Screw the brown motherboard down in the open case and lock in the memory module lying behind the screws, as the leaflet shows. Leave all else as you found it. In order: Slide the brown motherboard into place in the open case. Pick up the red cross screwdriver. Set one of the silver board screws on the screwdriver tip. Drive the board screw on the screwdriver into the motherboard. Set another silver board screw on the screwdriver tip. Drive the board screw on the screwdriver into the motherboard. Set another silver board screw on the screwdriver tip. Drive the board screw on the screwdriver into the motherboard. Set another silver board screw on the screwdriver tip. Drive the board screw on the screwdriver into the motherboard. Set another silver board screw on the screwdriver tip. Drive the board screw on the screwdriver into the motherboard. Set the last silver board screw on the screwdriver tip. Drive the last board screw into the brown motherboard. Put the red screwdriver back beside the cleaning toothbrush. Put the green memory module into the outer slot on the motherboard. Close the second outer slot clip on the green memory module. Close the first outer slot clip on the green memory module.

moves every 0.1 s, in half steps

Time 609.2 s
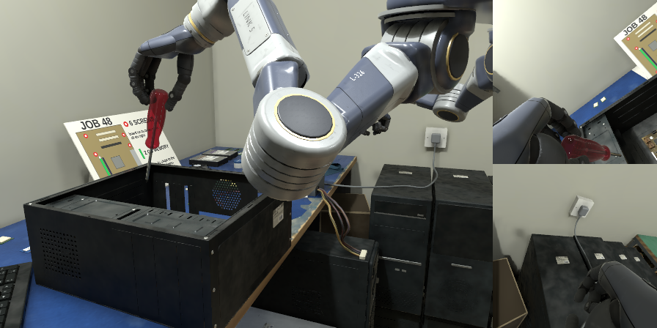C513 R610562605494599513589500545008t518531606i518563608m507543574r490540566l478539560e649526538 L464513422473596507590528467023t515472624i520434624m504433625r487438621l472435609e516519349

B500500572
B500500575
B499500578
B499500579
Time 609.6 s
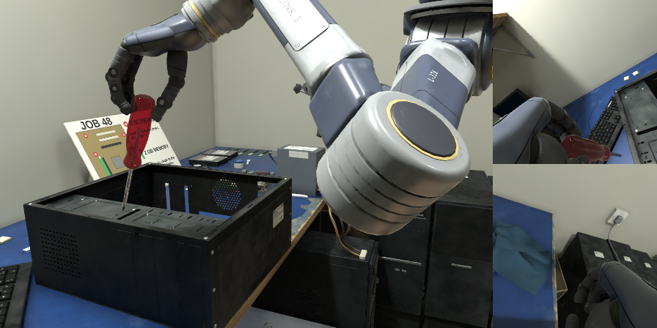C513 R567562598491599511577500564008t518531606i518563608m507543574r490540566l478539560e620526541 L468513386472596501595528488023t515472624i520434624m504433625r487438621l472435609e536519327

B500500577
B500499575
Lt503462482m501515493 B500499572
B500500568
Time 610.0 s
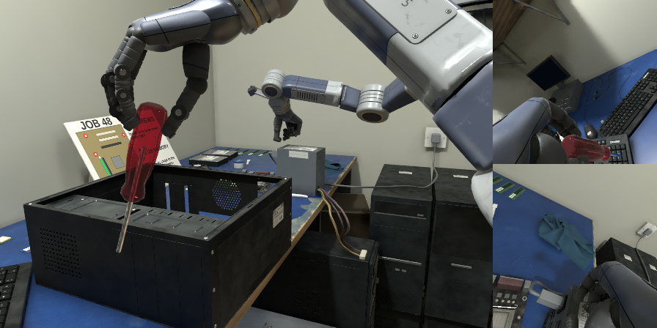C513 R527562580489599509559500580008t518531606i518563608m507543574r490540566l478539560e592526538 L480513351473596494596528511023t515472624i520434624m504433625r487438621l472435609e559519310

B500500563
B499500556
B499500548
B500500539
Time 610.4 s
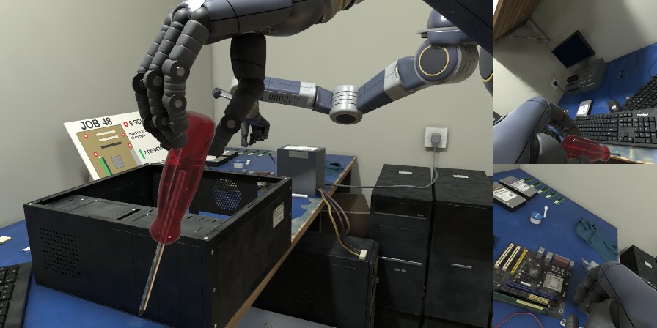C513 R502561563488599507546500589008t518531606i518563608m507543574r490540566l478539560e572526531 L493513329474596490593528526023t515472624i520434624m504433625r487438621l472435609e580519301

B500500530
B500500521
B500500511
Lt503461482i500522492
